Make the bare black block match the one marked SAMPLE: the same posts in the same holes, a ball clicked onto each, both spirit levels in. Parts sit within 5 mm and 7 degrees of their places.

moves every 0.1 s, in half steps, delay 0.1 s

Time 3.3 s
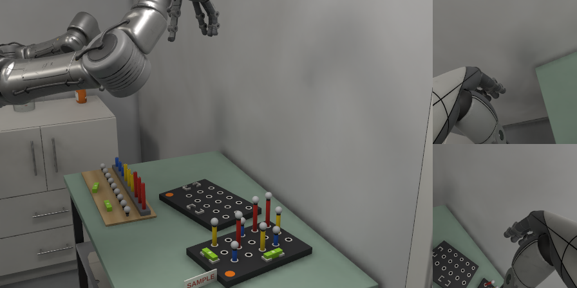C521 R483562603500600500573500568104t509490633i525612635m507613635r489613631e451561517 L417626720499600500427499432104t509510633i525388635m507387635r489387631e321608734

R496484500e503486507
R496486500
R496490500
hold
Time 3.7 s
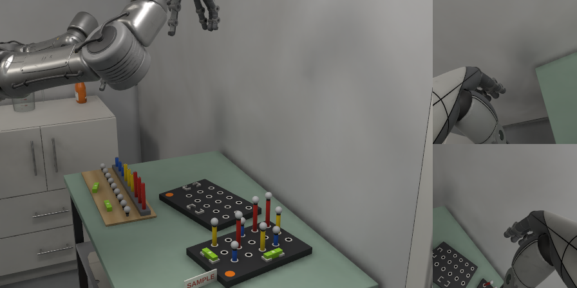C521 R483558603500600500573500568104t509490633i525612635m507613635r489613631e451558517 L417626720500600500427499432104t509510633i525388635m507387635r489387631e320607734

hold
hold
B499496497
B498488491
L499496495 B496477483
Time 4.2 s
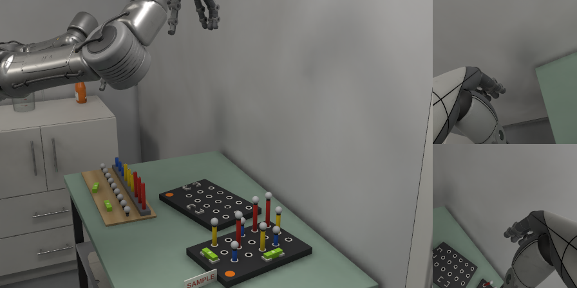C521 R483558603500600500573500568104t509490633i525612635m507613635r489613631e451558517 L418626720500600500427499432104t509510633i525388635m507387635r489387631e321607733

B493466475
B491457468
B489449462
B488443457
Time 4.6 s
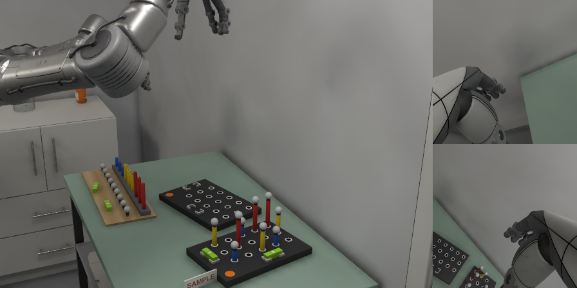C521 R490558580500600500578500563104t509490633i525612635m507613635r489613631e452558495 L433626701500600499422499437104t509510633i525388635m507387635r489387631e338607721

B487441455
B487440454
B488441456
B489445459
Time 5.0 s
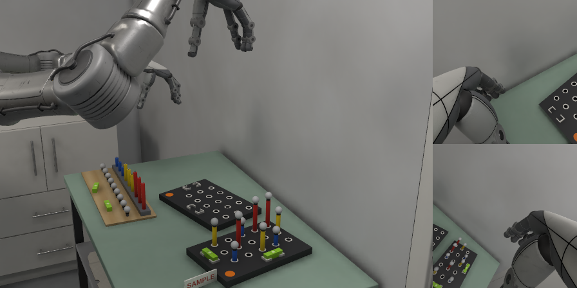C521 R500558539500600500585500553104t509490633i525612635m507613635r489613631e451558456 L457626666499600500416499446104t509510633i525388635m507387635r489387631e368607694

B489451463
B491458468
B494468475
B496479483
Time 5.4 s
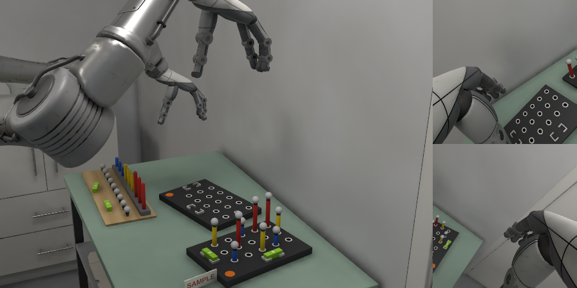C521 R504558493500600501591500542104t509490633i525612635m507613635r489613631e447558423 L477626625499600500410499457104t509510633i525388635m507387635r489387631e389607669

B498490492
hold
hold
hold
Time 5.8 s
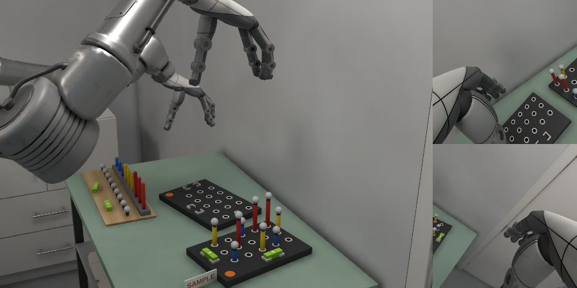C521 R504558483500600501592500539104t509490633i525612635m507613635r489613631e445558414 L482626615499600500408500460104t509510633i525388635m507387635r489387631e395607662

hold
hold
hold
hold
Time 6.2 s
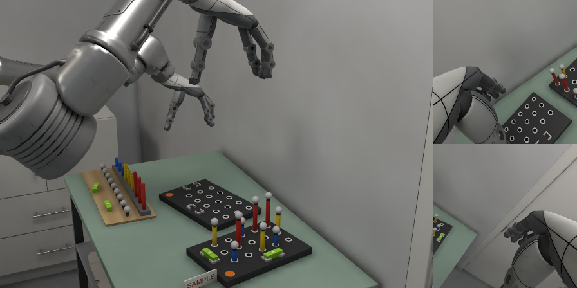C521 R504558483500600500592500539104t509490633i525612635m507613635r489613631e444558414 L481626616499600500408500460104t509510633i525388635m507387635r489387631e395607661

hold
hold
hold
hold
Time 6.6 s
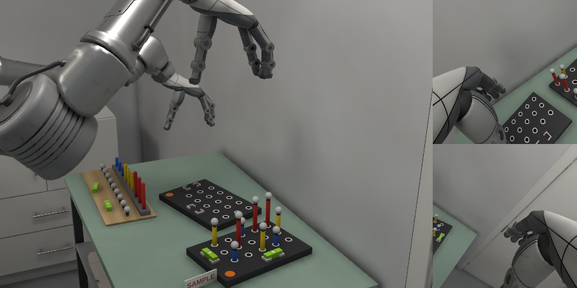C521 R504558484500600500592500539104t509490633i525612635m507613635r489613631e445558414 L481626616499600500408499460104t509510633i525388635m507387635r489387631e395607661

Li498500500m499513500r500505501
Li495500500m498542489r499529498
Li493500500m499560463r499563474
Li494500500m501548448r501562447
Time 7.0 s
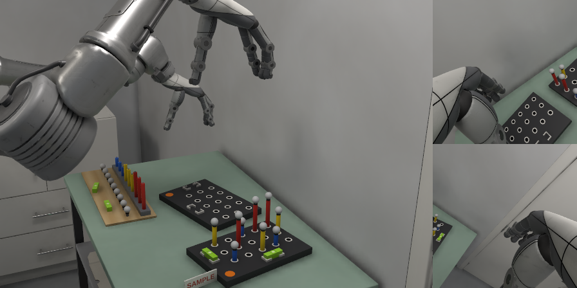C521 R504558483500600500592500539104t509490633i525612635m507613635r489613631e445558414 L481626616499600500408500460098t509510633i523388635m505405634r488396632e395607661

Lm502522458r505534447
Lm501505480
Lr499500490
Lr500501495
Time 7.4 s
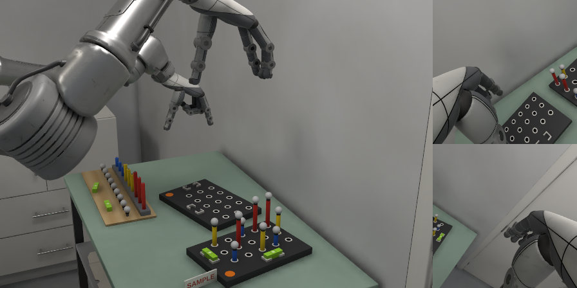C521 R504558484500600500592500539104t509490633i525612635m507613635r489613631e445558414 L481626616500600500408500460074t509510633i517388634m506452583r490456579e395607661

hold
hold
hold
L483506508500502500500t500496500i499507501
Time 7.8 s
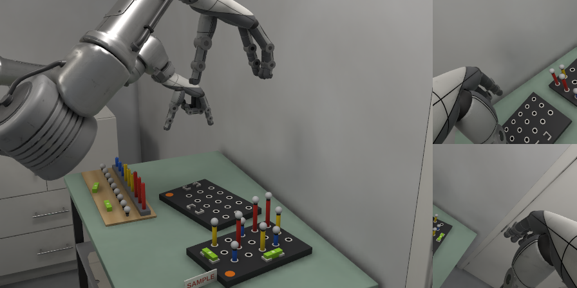C521 R504558483500600500592500539104t509490633i525612635m507613635r489613631e445558414 L481626616499600500408500460074t509510633i517388634m506453581r489457572e395607661

L468518518500506500500t501493501i499510501
L449532530500508500500t502490501i500512501
L433540541500512500500t502490500i500510500
L422548546500514500500t502489500i500510500
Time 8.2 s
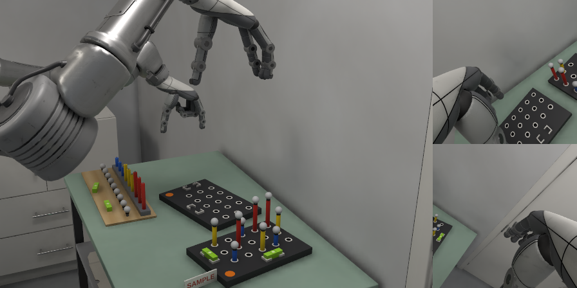C521 R504558483500600500592500539104t509490633i525612635m507613635r489613631e445558414 L478628618499600500407500463064t510505634i516396635m506453581r489457571e389609665

L420550547498514499500t502490500i500511500
L420554547498514499500t502490500i500511500
L420554547500514500500t502490500i500511500
L420554547499514502500t502490500i500511500
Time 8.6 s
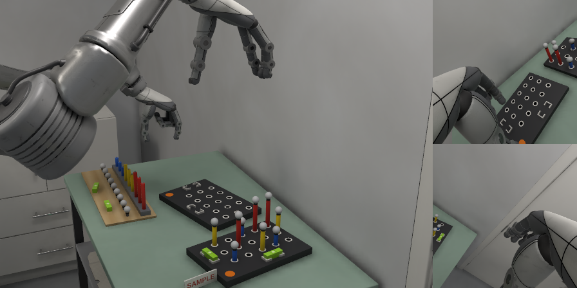C521 R504558484500600500592500539104t509490633i525612635m507613635r489613631e445558414 L462639628500600500404500472044t512492634i516410635m506453581r489457571e367615675

L420554547499514502500t502490500i500511500e386492529
L419554549500514500500t501492500i500511500
L419554549500514500500t501493500i500505500
L418556546500514500500t501492500i500505500
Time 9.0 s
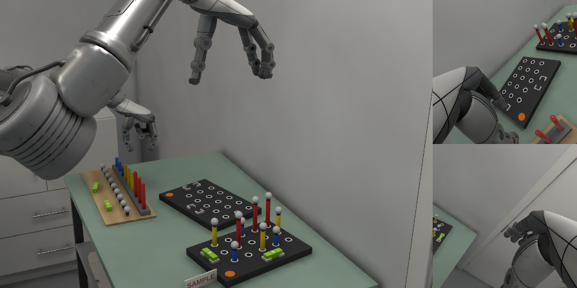C521 R504558484500600500592500539104t509490633i525612635m507613635r489613631e445558414 L445651638500600500402500482025t514479634i516423636m507453580r489457571e342614681

L421556545500514500500t500498500i500505499
L421556545499514502500t501484496i503521494m500500497r500499498
L422558546499514502500t500499500i500501500m500499500r500499500
L422558546500514500500t500498501r500500501
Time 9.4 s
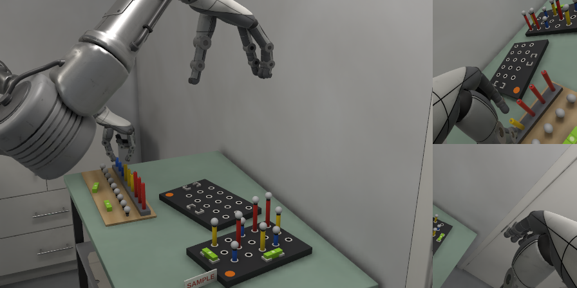C521 R504558484500600500592500539104t509490633i525612635m507613635r489613631e445558414 L428663647500600500400500493014t515472634i517431635m507453580r489457571e319608682

L423560545500514500500t500493498i500503499m501500500r500501500
L428556541500514500500t500500501i499496501m500501500r500501500
L440552533500512500500
L460542523500508500500r500500501
